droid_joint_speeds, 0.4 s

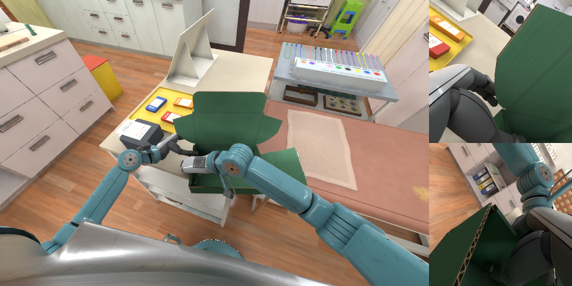R joints 43 8 -67 96 47 -51 -32, 376 145 31, 23 24 -95, -11 97 22, 5, tips 14 32 124, 20 51 124, 4 54 124. L joints -2 22 -3 107 78 -40 30, 460 152 73, 15 -96 -23, -96 -19 18, 61, tips 17 -8 125, 21 -84 126, 4 -84 125. Torso joints 288. Base. Head 12 54. Camera 145 14 554, 58 12 -81, 21 -98 0

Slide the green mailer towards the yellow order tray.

[0.02, -0.01, 0.01, -0.03, 0.00, -0.02, 0.01, 1.00, 0.000, 0.000, 0.000, 0.000, 0.000, 0.000, 0.000, 0.000, 0.000, 0.06, 0.02, -0.03, -0.02, -0.05, -0.03, 0.04, 0.51, -0.001, -0.001, -0.002, 0.000, 0.000, 0.000, 0.000, 0.000, 0.000, 0.000, 0.000, 0.000, 0.000, 0.00, 0.00]
